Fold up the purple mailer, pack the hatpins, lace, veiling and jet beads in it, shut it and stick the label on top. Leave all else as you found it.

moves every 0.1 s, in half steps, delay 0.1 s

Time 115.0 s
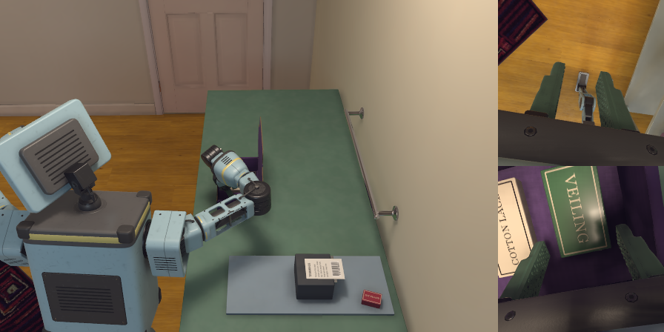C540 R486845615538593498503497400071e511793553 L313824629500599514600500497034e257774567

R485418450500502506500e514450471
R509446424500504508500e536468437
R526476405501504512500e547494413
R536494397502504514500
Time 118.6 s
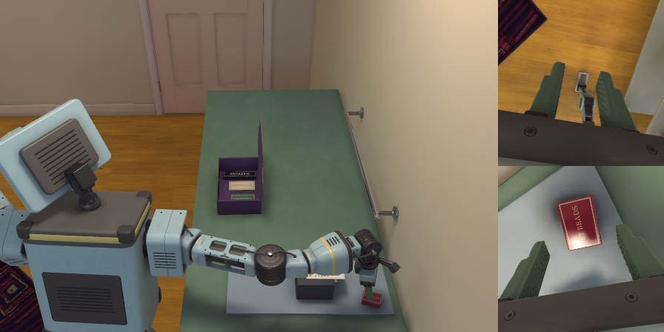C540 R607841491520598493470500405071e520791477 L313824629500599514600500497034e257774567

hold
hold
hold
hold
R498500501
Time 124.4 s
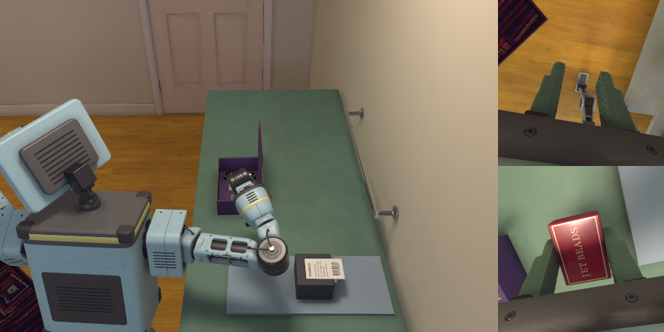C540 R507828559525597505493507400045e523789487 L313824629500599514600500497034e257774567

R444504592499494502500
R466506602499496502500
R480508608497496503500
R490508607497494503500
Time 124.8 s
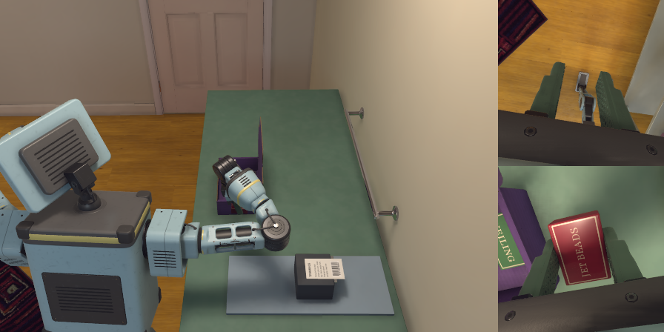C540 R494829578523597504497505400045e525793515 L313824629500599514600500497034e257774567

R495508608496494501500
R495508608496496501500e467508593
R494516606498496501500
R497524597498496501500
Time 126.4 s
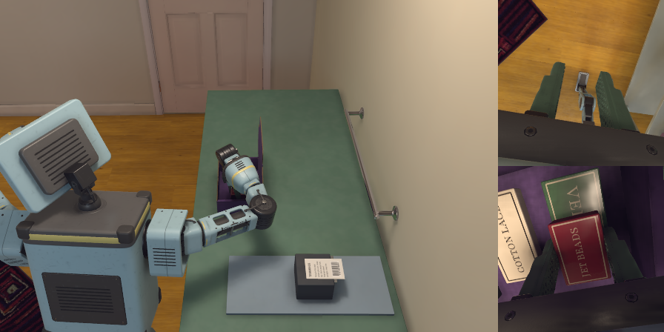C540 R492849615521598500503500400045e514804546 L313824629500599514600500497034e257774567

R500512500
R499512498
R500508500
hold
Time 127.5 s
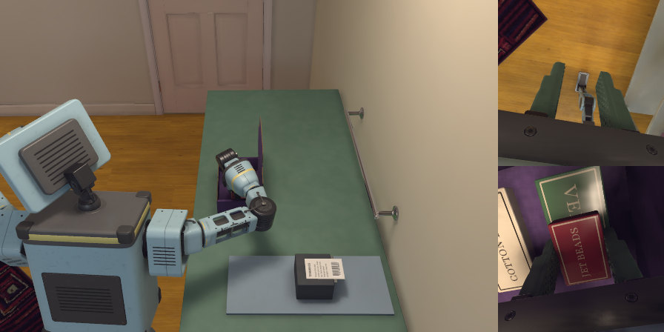C540 R492853615521598501503500400045e514805546 L313824629500599514600500497034e257774567

hold
hold
hold
R500500500500500500510
R500500500500500500509
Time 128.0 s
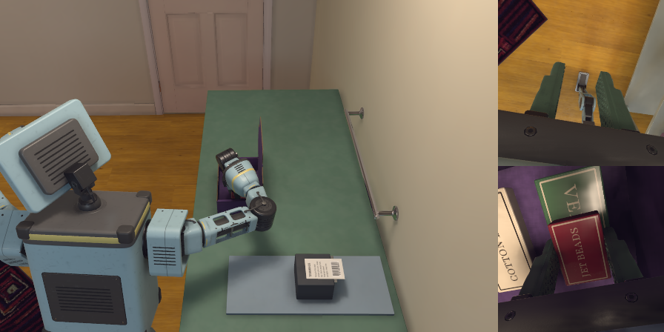C540 R492853615521598500503500400045e514805546 L313824629500599514600500497034e257774567

hold
hold
R500498500
R496484499
R492462500
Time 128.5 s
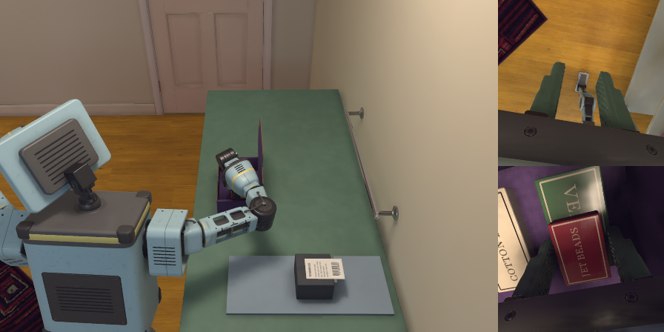C540 R492853615521598500503500400054e514805546 L313824629500599514600500497034e257774567

R485438500
R481422499
R475414499e492458517
R470418498e492442517
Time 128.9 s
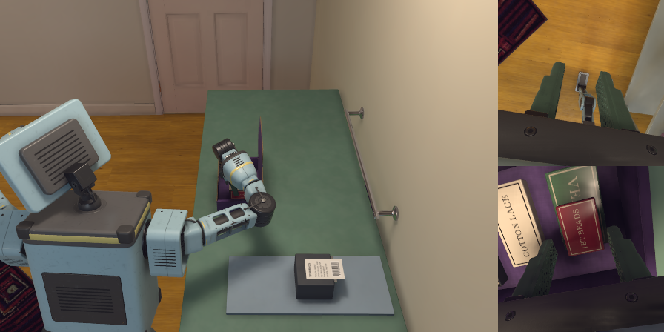C540 R489839615521598501503500400054e513802548 L313824629500599514600500497034e257774567

R466442498e492448515
R462474499e490466515
R473492500e493482511
hold
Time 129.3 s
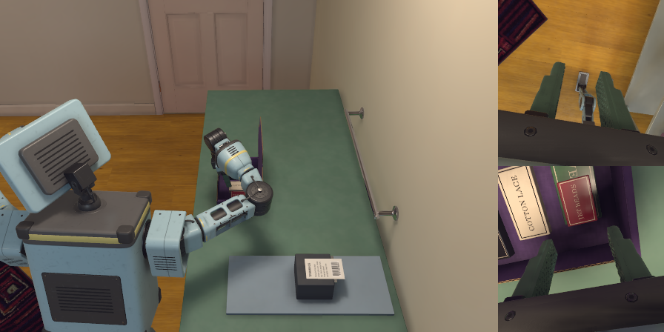C540 R481828615521598501503500400054e512792551 L313825629500599514600500497034e257774567

hold
R500500500
hold
B501501498
B502503494
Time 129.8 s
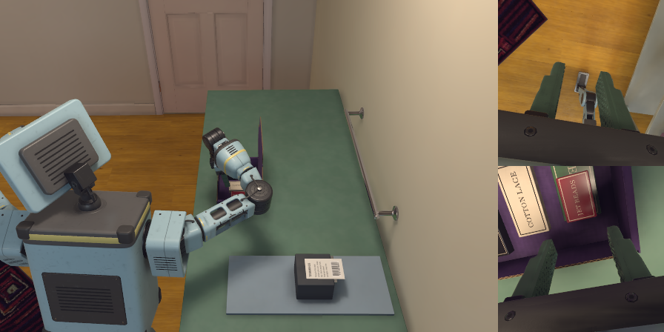C540 R481828614521598500503500400054e511791552 L313824629500599514600500497034e257774567

B504506488
B507510483
B509513477
B511515472
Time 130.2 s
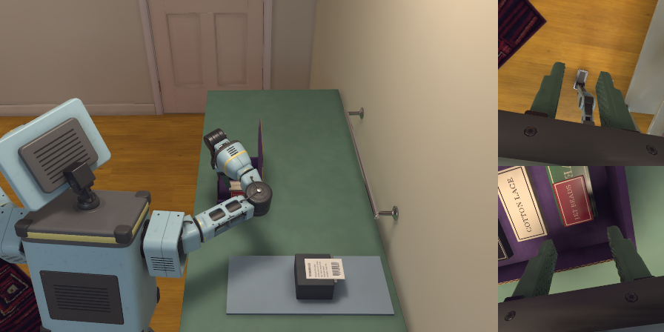C540 R482828613521598500500500400054e510791549 L315824633500599514600500494034e256774573

B513517468
B515520463
B517523458
B518525453
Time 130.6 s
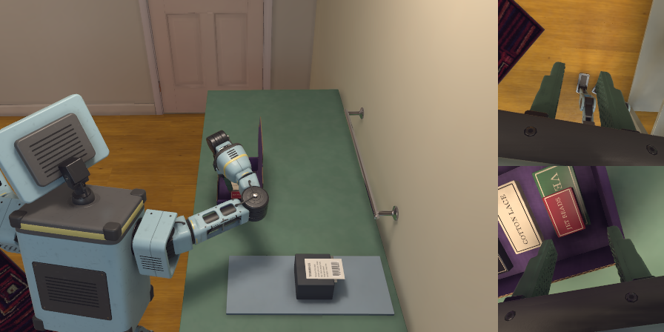C540 R485828609521598498490500400054e507791543 L320824644502599514599500485034e257774590

B520527449
B522529446
B524530442
B525532439
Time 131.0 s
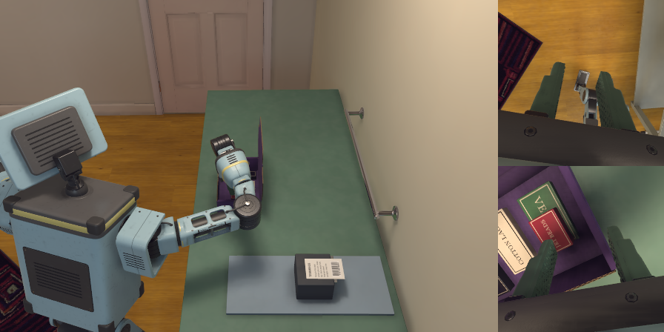C540 R489828601520598495476500403054e501791533 L331824661504599513595500470034e260774616

B526534436
B527535434
B528536432
B529537430
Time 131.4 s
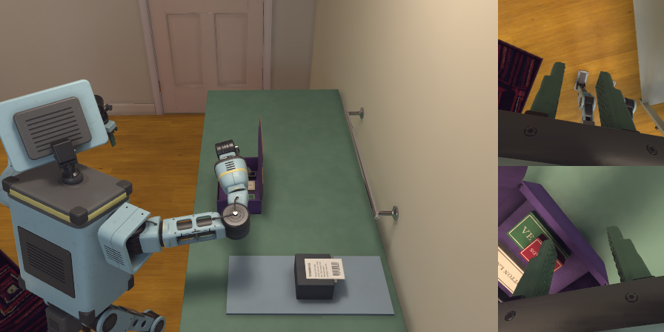C540 R492828591519598491458500409054e491791521 L348824679506599512588500453034e271774649

B530537428
B530538427
B530538427
B531538427
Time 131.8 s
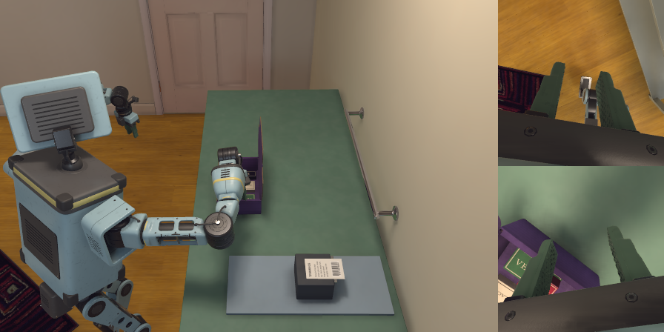C540 R494828579516598487439500420054e478791511 L372824696509599511576500435034e289774683

B531538426
B530538426
B529538428
B529537430
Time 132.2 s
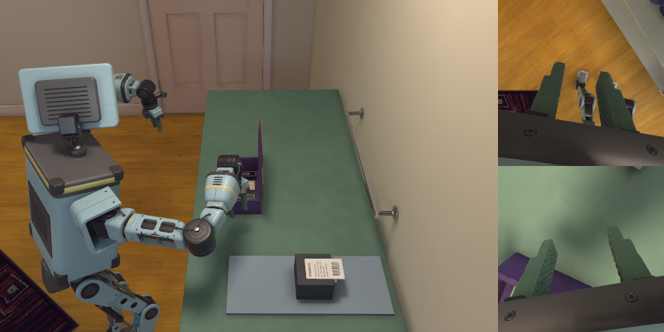C540 R492828567513598484424500436054e462791504 L399824707511599508560500420034e316774713

B528536432
B527535434
B526533436
B525532439
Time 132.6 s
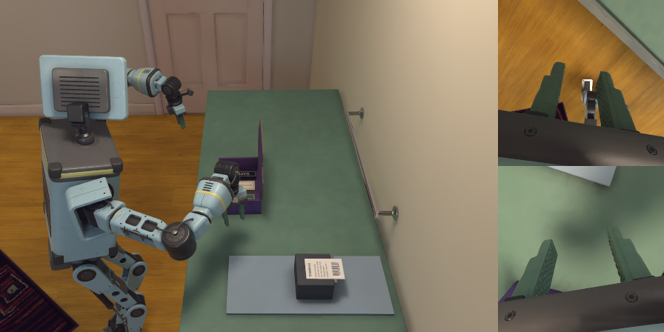C540 R489828556510598482412500452054e446791500 L426825713512599506542500409034e346774735

B524530442
B522529446
B520527449
B518525454
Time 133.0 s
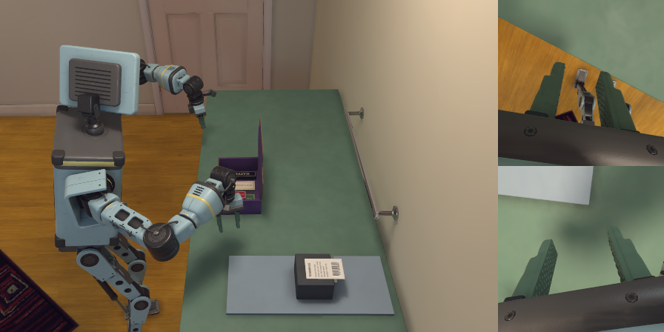C540 R484828547506598480405500469054e433791500 L450824712513599504526500403034e375774748

B517522458
B515520462
B513518467
B511515473
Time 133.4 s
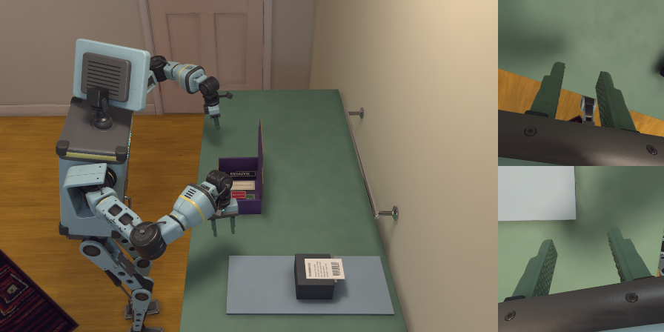C540 R480828541504598480402500481054e423791501 L467824709514599502513500401034e397774755

B509512478
B506509482
B504506488
B503504493
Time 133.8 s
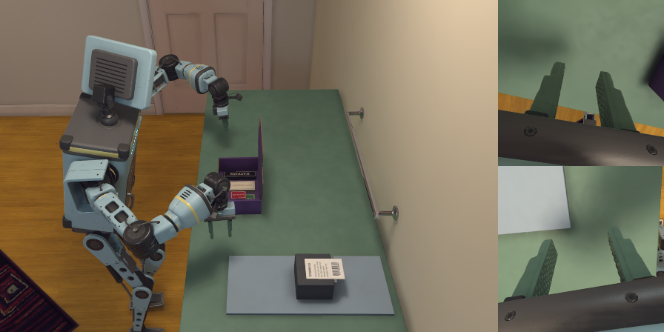C540 R477828538502598479401500488054e417791502 L477825707514599501506500400034e409774757

hold
hold
hold
hold
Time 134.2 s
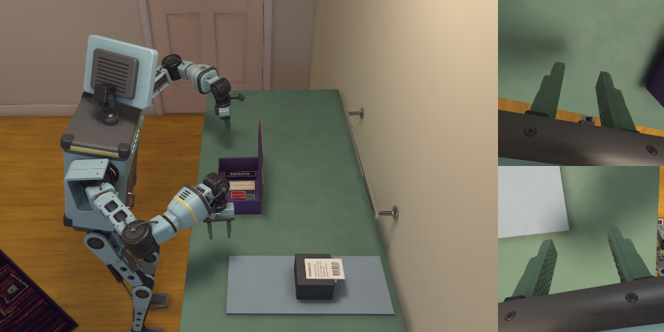C540 R477829538502598479401500489054e416791503 L478825706514599501505500400034e412774758

R504496505500492500500e501490502 L508494498500508500500
R509494510500482500500e503482503 L517488495499518498500
R515490516498472499500e506482507 L526480490499526496500
R516490520498466499497 L530478487501532496500
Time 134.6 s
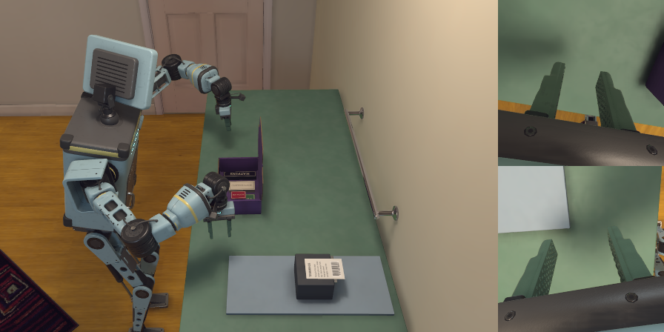C540 R477828539503598480401500483054e416789503 L480823706514599500499500400034e412773757

R519484522498464499500 L533472486500534494500
R518488520498464501500 L532476488501534496500
R518488520498462499500 L534474488501536496500
R518486520499462498500 L534472488499536496500
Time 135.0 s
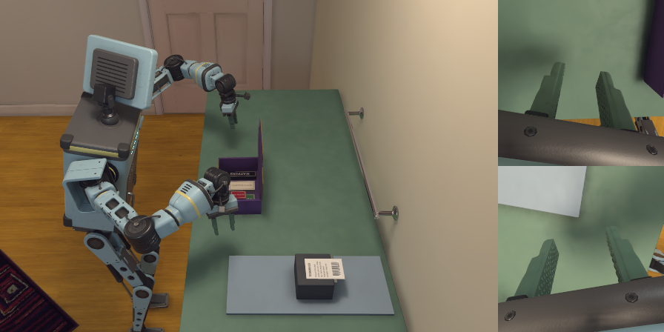C540 R481825543509597479409500459051e419788505 L486818703517599496475501403034e416772753

R517488522499464498500 L531474486499534496500
R517488522498464499497 L531474486501534496500
R519488522498462499497 L531476486501536496500
R519486522498462499500 L531476485500536494500e520490475
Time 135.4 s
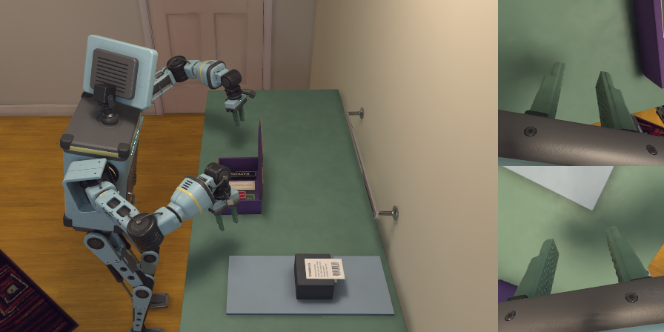C540 R485823547515597482424500435048e421787507 L493812700517598492450502413034e420772749

R517486522498464501500 L530476483500534494500e516488476
R517486522498464501500e507488508 L529476479500534494500
R516488520499464498500 L528480475499536496500
R519486522499464498500 L527478473499536496500
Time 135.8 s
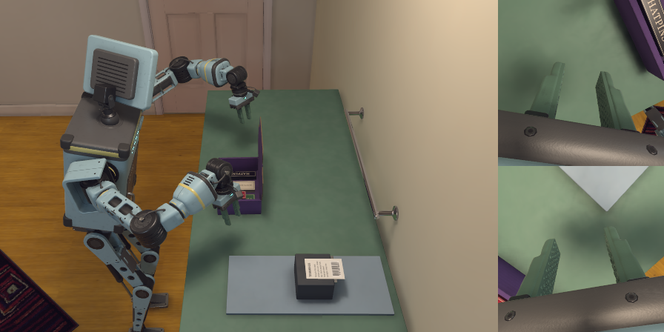C540 R489820552520597485445499417048e423785509 L499807696518598487429504429034e424770743

R517490522498462499500 L525482472501534496500
R517488522498462499497 L525482472501534496500
R517486522498464499500 L527480471501534496500
R517486522498464501500 L527480471501536496500
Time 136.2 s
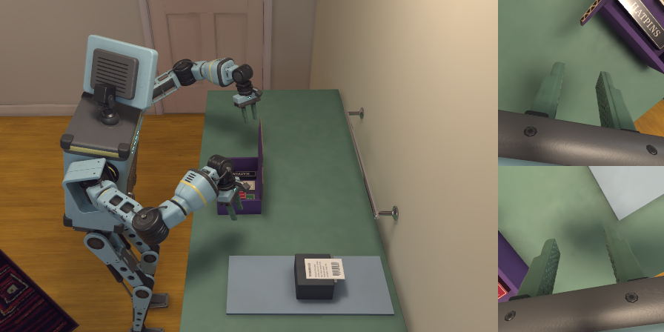C540 R493817557525596490470498405047e425784511 L504803690516597483413505450034e429770736

R517488522500464500500 L524480470500536494500
R517488522499464498500 L525480472500534494500
R517488522498464499500 L525480472501534496500
R515488523498462499500 L525480472501534496500
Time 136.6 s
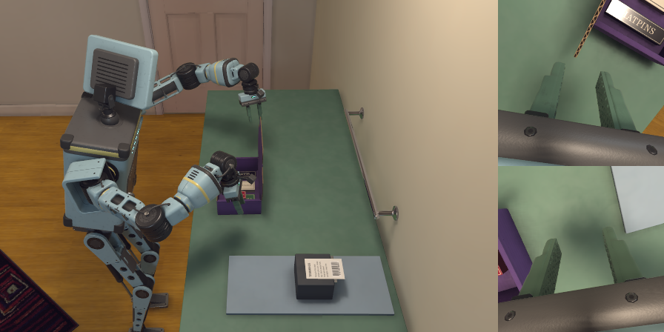C540 R496814561527596497496497400045e427784514 L509799683514597479404508475034e434769726

R517488522498462499497 L520484477501528496500
R515488523498464499500e508490514 L514490485501518498500
R516486525499464498500e508488514 L507496494499508498500
R515486523499462498500
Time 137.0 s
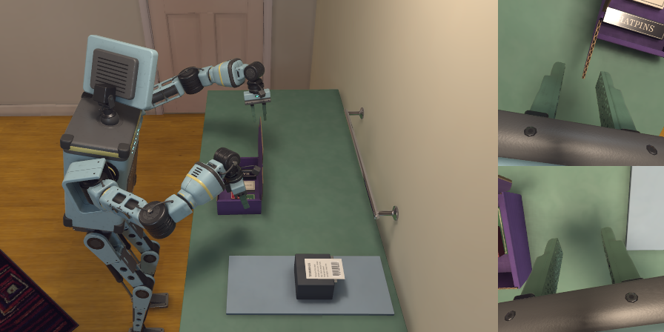C540 R500812566527596502524495403042e430783517 L513796678511597477401510495034e438768715

R515490523498462501500 L501502502500500500500
R515486523498464499500
R515486523498464499497
R515488523498464499500
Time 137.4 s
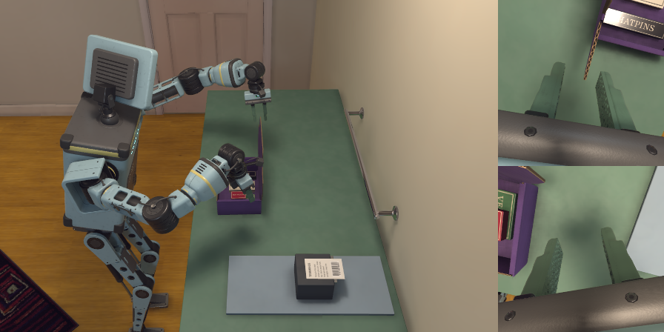C540 R503809571526596509550494413042e432781521 L514795678511596476401510496034e438768715

R515488523498464499500
R515488521499464498500
R515488521499462498500
R515488521498462499500
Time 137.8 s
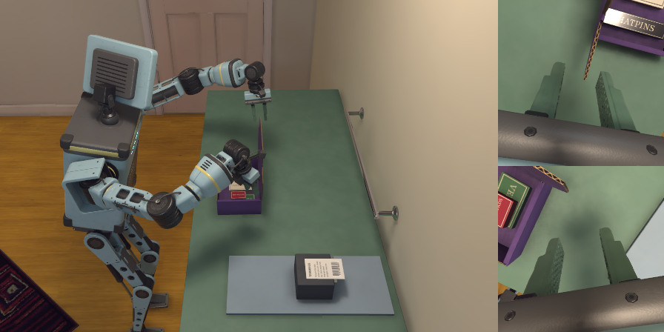C540 R507806576524596515571493430039e435780526 L514795678511596476401510496034e438768715

R513488523498464499500
R513486523498464499497
R515486523498464499500
R515488523498462499500
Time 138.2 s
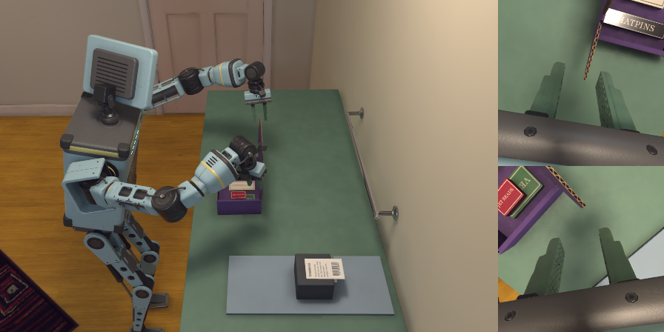C540 R510803580520596519588491452036e438779532 L514795678511596476401510496034e438768715

R515488521498462501500
R515488521498464501500
R513488521499464498500
R513490521499464498500
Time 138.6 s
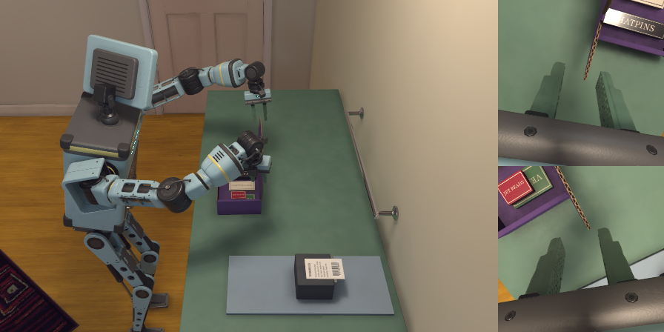C540 R513801585514596523597491478036e441777541 L514795678511596476401510496034e438768715

R511490516498472499500
R508492512498480499500
hold
hold
